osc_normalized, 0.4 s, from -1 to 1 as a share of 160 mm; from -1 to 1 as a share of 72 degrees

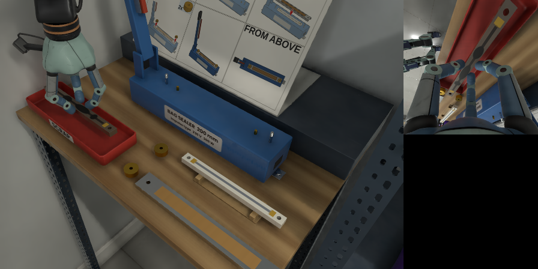R 514 231 60, -3 -1 -100, 92 -40 -3, 21, tips 0 -21 146, 14 10 146, -15 9 145. Base. Camera 48 -141 517, 70 17 -70, 28 -96 4

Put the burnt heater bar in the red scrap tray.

[0.001, 0.015, -0.006, 0.000, 0.000, 0.000, 0.91, 0.000, 0.000, 0.000, 0.003, 0.000, -0.006, -0.007, -0.003, 0.000, 0.000, 0.000, 0.000]
